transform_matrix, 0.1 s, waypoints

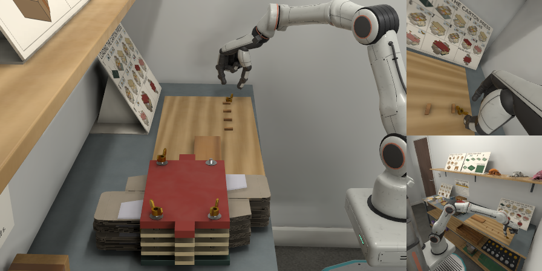R 517 -543 82, 6 -3 -100, 86 -51 7, 26, tips 22 34 177, 22 99 178, 9 62 105, -14 57 94, -30 55 84. Base. Camera 622 1372 759, 0 -91 -42, -100 0 1
matrix: 0.515 0.855 0.060 0.517 0.857 -0.514 -0.027 -0.543 0.008 0.066 -0.998 0.082; gripper: 0.026; thumb: 0.022 0.034 0.177; index: 0.022 0.099 0.178; middle: 0.009 0.062 0.105; ring: -0.014 0.057 0.094; little: -0.030 0.055 0.084
base: 0.000 0.000 0.000

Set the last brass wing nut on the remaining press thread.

matrix: 0.518 0.853 0.066 0.517 0.856 -0.516 -0.038 -0.555 0.002 0.076 -0.997 0.062; gripper: 0.025; index: 0.022 0.098 0.178; middle: 0.009 0.061 0.105; little: -0.031 0.057 0.082
base: 0.000 0.001 0.000
